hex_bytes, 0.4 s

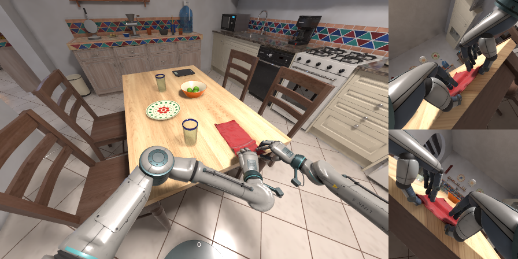R 327 520 389, -40 76 51, -46 -65 60, 22, tips 15 28 122, 21 65 123, 4 65 123, -13 65 119, -28 66 108. L 247 523 354, 8 77 64, -9 64 -76, 21, tips 15 -29 122, 21 -65 123, 4 -66 123, -13 -65 119, -28 -66 108. Camera 540, 0 69 73, 100 0 0

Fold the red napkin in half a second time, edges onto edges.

7FF7C0807800800800EB480584D8018007BC7F28007B08008007B88007FD7BB80280784480B800800800E888027978018008227F680084B80080084A800808846801
